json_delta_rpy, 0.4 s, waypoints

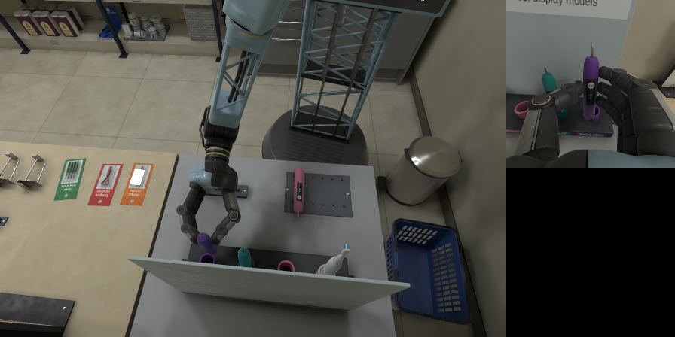R 863 -173 171, 95 23 -20, 24 -97 0, 19, tips 0 -22 175, 30 20 178, 0 21 178, -30 20 178. Camera 1021 13 803, -48 -19 -85, -32 95 -3

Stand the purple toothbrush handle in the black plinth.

{"arm": {"position": {"x": 22.8, "y": -5.0, "z": -8.0}, "rotation": {"roll": 2.1, "pitch": -7.0, "yaw": -0.5}, "grip": 0.02, "thumb": {"thumb_x": 0.0, "thumb_y": 13.1, "thumb_z": -5.0}, "index": {"index_x": 0.0, "index_y": -8.0, "index_z": -2.5}, "middle": {"middle_x": 0.0, "middle_y": -8.9, "middle_z": -3.0}, "ring": {"ring_x": 0.0, "ring_y": -8.0, "ring_z": -3.0}}}
